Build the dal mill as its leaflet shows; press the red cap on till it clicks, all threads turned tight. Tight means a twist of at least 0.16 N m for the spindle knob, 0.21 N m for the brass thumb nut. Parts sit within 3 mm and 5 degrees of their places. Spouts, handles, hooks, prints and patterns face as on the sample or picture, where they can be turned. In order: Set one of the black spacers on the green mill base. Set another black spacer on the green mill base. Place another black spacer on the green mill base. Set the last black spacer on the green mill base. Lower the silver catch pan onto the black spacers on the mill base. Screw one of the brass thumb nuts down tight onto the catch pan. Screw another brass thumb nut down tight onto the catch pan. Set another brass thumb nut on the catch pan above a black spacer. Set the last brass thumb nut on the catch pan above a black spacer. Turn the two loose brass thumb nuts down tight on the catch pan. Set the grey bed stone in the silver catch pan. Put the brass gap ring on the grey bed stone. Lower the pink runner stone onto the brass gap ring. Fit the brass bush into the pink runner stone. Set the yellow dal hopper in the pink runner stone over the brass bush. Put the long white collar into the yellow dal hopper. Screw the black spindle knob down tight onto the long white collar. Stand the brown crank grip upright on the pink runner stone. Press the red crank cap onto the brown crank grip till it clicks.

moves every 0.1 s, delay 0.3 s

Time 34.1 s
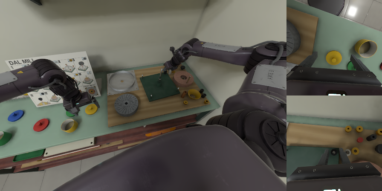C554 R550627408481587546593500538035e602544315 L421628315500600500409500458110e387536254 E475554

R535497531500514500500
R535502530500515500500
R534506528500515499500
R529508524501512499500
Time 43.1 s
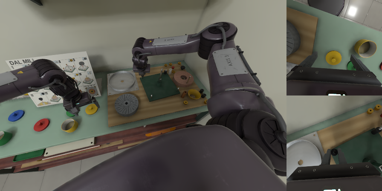C554 R501625393505586550600500491022e563539334 L421628316500600500409500458110e387536254 E475554

R501500499
R501501498
hold
R500500499
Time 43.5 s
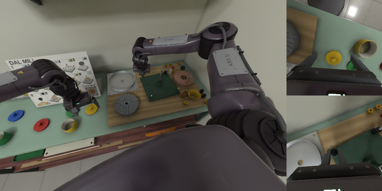C554 R502626393505587550600500491022e563539333 L421628315500600500409500458110e387536254 E475554

R500501499
hold
hold
hold
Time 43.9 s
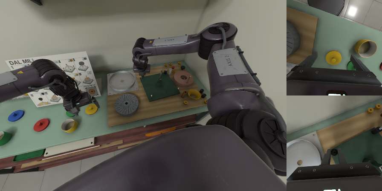C554 R502626393505587550600500491022e563539333 L421628315500600500409500458110e387536254 E475554

R500503499e496499500
R500508499
R501510499
R501511499
R501509499
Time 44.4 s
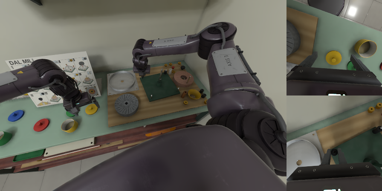C554 R501628393505587550600500491022e563539333 L421628315500600500409500458110e387536254 E475554

R500506498500500500513
hold
hold
R501499499
